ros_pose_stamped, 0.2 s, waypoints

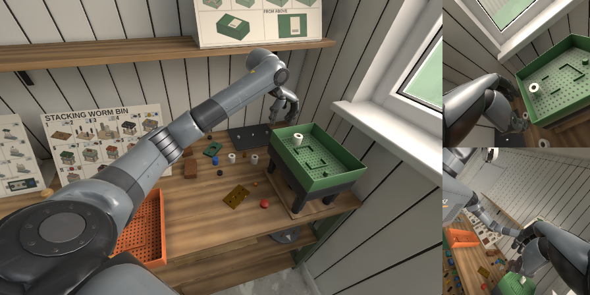R 360 -205 440, 11 57 -82, 14 80 58, 24, tips 16 26 124, 25 67 124, 6 67 125, -13 40 66. L 702 130 257, 0 1 -100, -78 63 0, 50, tips 17 -13 124, 27 -80 124, 6 -80 125, -13 -40 66. Base. Head 30 42. Camera 122 42 614, 64 37 -67, 50 -87 0
right_pose: {position: {x: 0.3598, y: -0.2046, z: 0.4402}, orientation: {x: 0.083, y: 0.949, z: 0.301, w: 0.029}}
right_gripper: {position: 0.0241}
right_thumb: {thumb_x: 0.0164, thumb_y: 0.0265, thumb_z: 0.1237}
right_index: {index_x: 0.0254, index_y: 0.0673, index_z: 0.1243}
right_middle: {middle_x: 0.0056, middle_y: 0.0668, middle_z: 0.1246}
right_ring: {ring_x: -0.0131, ring_y: 0.0403, ring_z: 0.0663}
left_pose: {position: {x: 0.7017, y: 0.1299, z: 0.2569}, orientation: {x: -0.430, y: 0.903, z: 0.002, w: 0.002}}
left_gripper: {position: 0.0502}
left_thumb: {thumb_x: 0.0169, thumb_y: -0.0130, thumb_z: 0.1236}
left_index: {index_x: 0.0265, index_y: -0.0795, index_z: 0.1244}
left_middle: {middle_x: 0.0056, middle_y: -0.0799, middle_z: 0.1246}
left_ring: {ring_x: -0.0131, ring_y: -0.0405, ring_z: 0.0659}
base: {forward: 0.0000, left: 0.0000, turn_left: 0.000}
head: {pan: 0.522, tilt: 0.733}

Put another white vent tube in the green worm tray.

right_pose: {position: {x: 0.3602, y: -0.2049, z: 0.4401}, orientation: {x: 0.084, y: 0.949, z: 0.301, w: 0.029}}
right_gripper: {position: 0.0240}
right_thumb: {thumb_x: 0.0166, thumb_y: 0.0258, thumb_z: 0.1237}
right_index: {index_x: 0.0254, index_y: 0.0680, index_z: 0.1243}
right_middle: {middle_x: 0.0056, middle_y: 0.0665, middle_z: 0.1247}
right_ring: {ring_x: -0.0132, ring_y: 0.0403, ring_z: 0.0664}
left_pose: {position: {x: 0.6993, y: 0.1803, z: 0.2417}, orientation: {x: -0.533, y: 0.846, z: 0.002, w: -0.003}}
left_gripper: {position: 0.0506}
left_thumb: {thumb_x: 0.0170, thumb_y: -0.0131, thumb_z: 0.1236}
left_index: {index_x: 0.0261, index_y: -0.0789, index_z: 0.1244}
left_middle: {middle_x: 0.0056, middle_y: -0.0800, middle_z: 0.1246}
left_ring: {ring_x: -0.0132, ring_y: -0.0406, ring_z: 0.0663}
